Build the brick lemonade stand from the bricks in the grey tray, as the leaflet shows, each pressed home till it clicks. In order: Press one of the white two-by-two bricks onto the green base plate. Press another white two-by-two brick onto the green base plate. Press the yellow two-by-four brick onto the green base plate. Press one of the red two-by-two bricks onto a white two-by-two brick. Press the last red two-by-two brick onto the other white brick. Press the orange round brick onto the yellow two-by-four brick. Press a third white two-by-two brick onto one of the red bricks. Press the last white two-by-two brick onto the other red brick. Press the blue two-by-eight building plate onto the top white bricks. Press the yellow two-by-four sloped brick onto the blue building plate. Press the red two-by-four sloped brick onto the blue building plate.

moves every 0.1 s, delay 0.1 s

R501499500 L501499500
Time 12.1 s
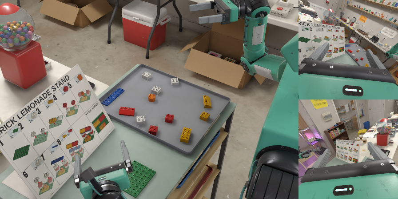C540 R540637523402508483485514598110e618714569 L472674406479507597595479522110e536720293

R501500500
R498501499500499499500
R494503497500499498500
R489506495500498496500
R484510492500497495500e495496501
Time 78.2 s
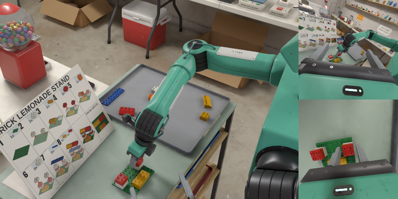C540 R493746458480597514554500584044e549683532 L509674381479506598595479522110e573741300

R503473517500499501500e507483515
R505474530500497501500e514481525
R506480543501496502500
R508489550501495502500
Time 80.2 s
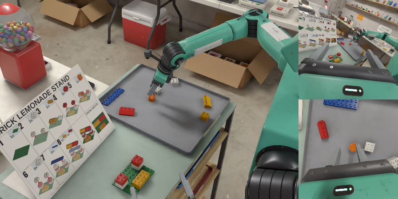C540 R506741549460591509522500598044e614675579 L509674382479506598595479522110e573741300

R501505506
R501502502500500500500
hold
hold
hold
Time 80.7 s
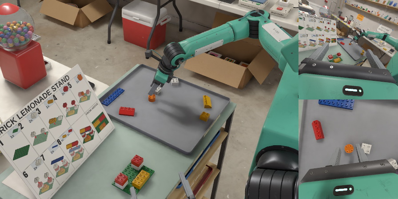C540 R506742551459591509521500598044e614676579 L509674382479506598595479522110e573741300

hold
R501499498
hold
R500499499
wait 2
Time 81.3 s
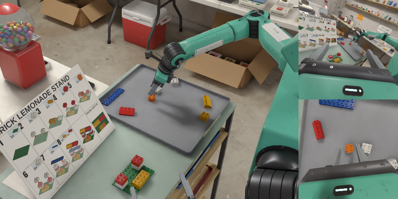C540 R506742550459591509521500598044e614676579 L509674381479506598595479522110e573741300

R501507500500498500500
R501515501500496500500
R501518501500496500500
R500516500e497504499
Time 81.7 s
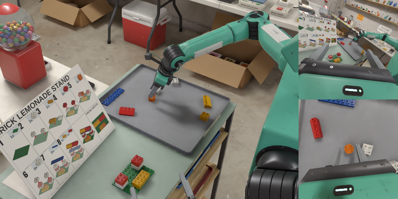C540 R506746551459591507518500598044e614677579 L509674381479506598595479522110e573741300

R501513499500499500500e497503499
R501509499e497503499
Re500502500
hold
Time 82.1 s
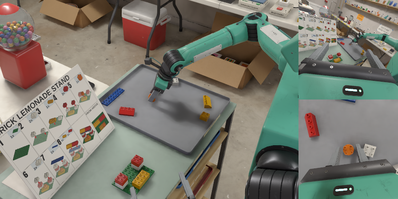C540 R506752550459591506516500599044e613679578 L509674381479506598595479522110e573741300

hold
R500499500500500500460
R500499500500500500460
R501499500500500500460
R501499500500500501490
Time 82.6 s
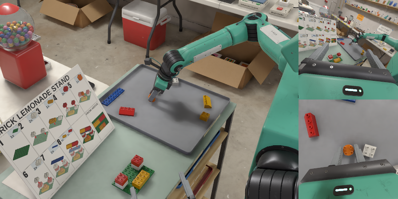C540 R506752551459591506516500599030e613679578 L509674381479506598595479522110e573741300

R501494498500500501490
R501484496500500500490
R500475488
R499471476500502500500
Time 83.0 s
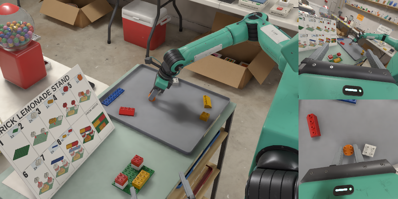C540 R506749550459591506516500599030e614678578 L509674382479506598595479522110e573741300

R499475461500504500500
R498481451500505500500e473494493
R498489447500505499500e466495490
R498494445500506499500e463498488
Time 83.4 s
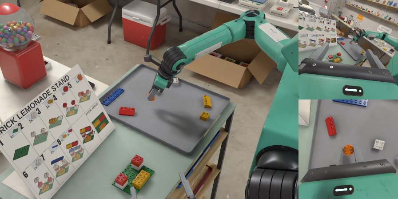C540 R505739533459591509522500598030e604674576 L509674381479506598595479522110e573741300

R498496445500506500500e460503484
R498497445500506500500e458503481
R498497444500507500500
R498496445500507500500
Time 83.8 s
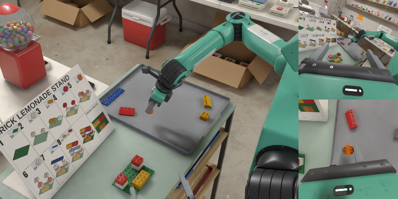C540 R503737513460591512529500596030e591675571 L509674381479506598595479522110e573741300

R498496445500507499500
R499497445500507499500e454503466
R498497445500507500500e456502464
R498497445500506500500e459504462
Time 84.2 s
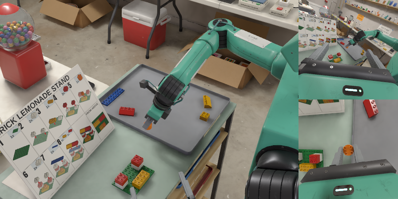C540 R501736487462591517540499592030e567677556 L509674381479506598595479522110e573741300

R498496445499506500500e461505458
R499497446499506500500e463505454
R499499447500506500500e466504454
R499502449500505500500
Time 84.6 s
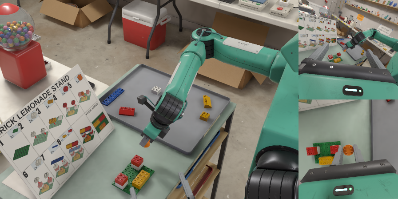C540 R500735467464591519547500588030e555678542 L509674381479506598595479522110e573741300

R499505456500504500500
R500510465500503500500
R500514476500502501500
R500515487
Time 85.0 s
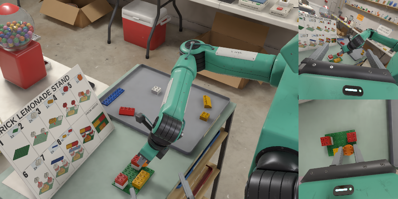C540 R498738447465591522553499585030e544682523 L509674381479506598595479522110e573741300

R501512495499501500500
hold
hold
hold
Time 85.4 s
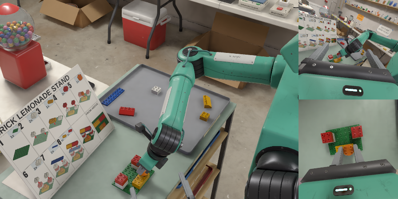C540 R498742445465591522554500584030e543684522 L509674381479506598595479522110e573741300

hold
hold
R501499501
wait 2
R502502501
R502506501
R501506501
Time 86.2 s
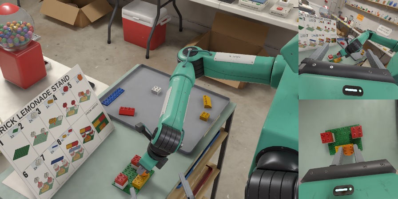C540 R498744445465591522554500584030e543685522 L509674381479506598595479522110e573741300

R501503501
R501502500
hold
R501501500
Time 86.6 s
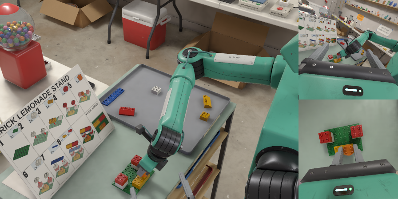C540 R498745445465591522554500584030e544686522 L509674381479506598595479522110e573741300

R501501501
hold
R501501501
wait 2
R501503501
R501505501
R501506501
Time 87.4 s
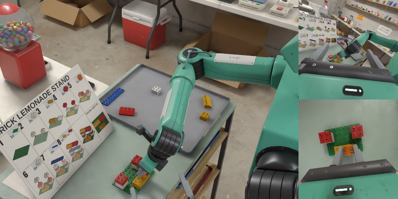C540 R498746445465591522554500584030e544686522 L509674381479506598595479522110e573741300

R501508501
R501508501
R501509501
hold
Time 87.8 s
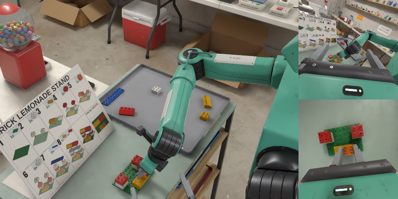C540 R498746445464591523554500584030e544686522 L509674381479506598595479522110e573741300

hold
R501504501499500499514
R501500501
R500497501
hold
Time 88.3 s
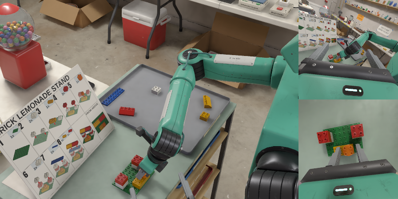C540 R498747445465591522554500584044e544687522 L508674381479506598595478522110e573741299

hold
hold
hold
R501489503
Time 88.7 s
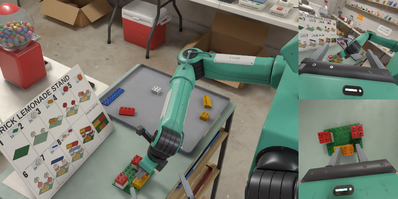C540 R498746445465591522554500584044e544687522 L509674381479506598595479522110e573741299

R502479508
R503475521
R505478534
R505484546
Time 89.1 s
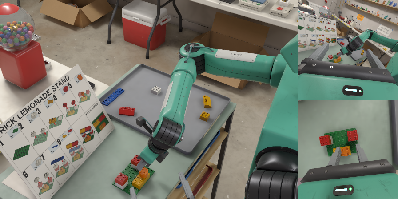C540 R499738453465591522554501584044e547682530 L509674381479506598595479522110e573741300

R506492552501500500503e525490542
R506498555e529493542
R506500556e532494541
R506502556500501500500e535497540
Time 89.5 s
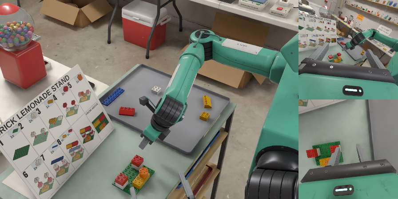C540 R501736472465591522554500584047e555679543 L509674381479506598595479522110e573741300

R506502555e536496537
R506501555500501501500
R506501555500501501504
R506501555
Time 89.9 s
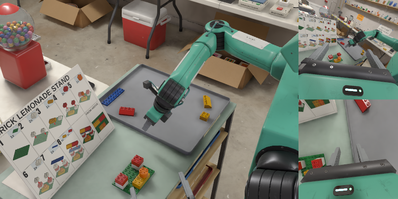C540 R504737495465591523555500583047e571677559 L509674381479506598595479522110e573741300

R506501556501501500503
R506501555e539496523
R506501554500501500500e538495520
R506501555e538494518
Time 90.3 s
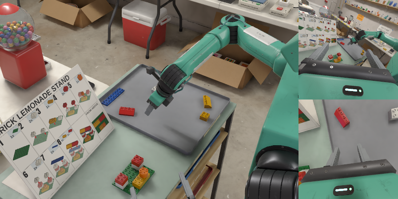C540 R506738518466591523556500583052e588677570 L509674381479506598595479522110e573741300

R506502555500501501500
R505501555500501501503
R506501555
R506502553501501500500
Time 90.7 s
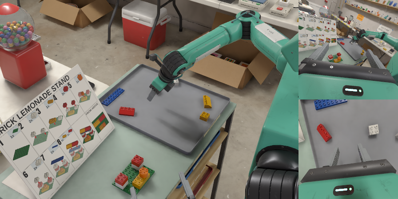C540 R509739543466591523557501582055e608675577 L509674381479506598595479522110e573741300

R505503549e523498506
R504504540e517498504
R504505533e514499503
R503507523
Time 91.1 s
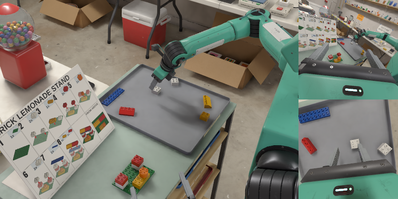C540 R511741561466591524557500582055e616675579 L509674382479506598595479522110e573741300

R502508515
R501505506
hold
R501499500
